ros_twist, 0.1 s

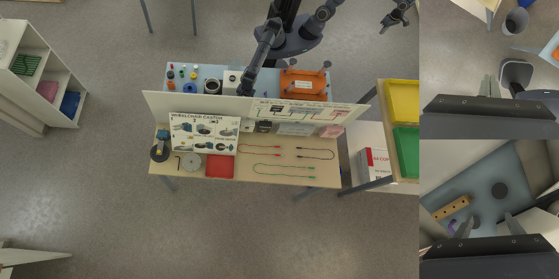R 472 -572 122, 3 -4 -100, -73 -68 1, 72. L 368 445 257, 0 0 -100, 0 -100 0, 2. Base. Camera 1195 -1043 1570, -34 11 -93, 33 95 -1

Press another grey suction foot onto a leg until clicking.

right_twist: {linear: {x: 0.011, y: -0.185, z: -0.114}, angular: {x: 0.08, y: 0.04, z: 0.16}}
right_gripper: {position: 0.072}
left_twist: {linear: {x: 0.000, y: 0.000, z: 0.000}, angular: {x: 0.00, y: 0.00, z: 0.00}}
left_gripper: {position: 0.006}
cmd_vel: {linear: {x: 0.000, y: 0.000}, angular: {z: 0.00}}
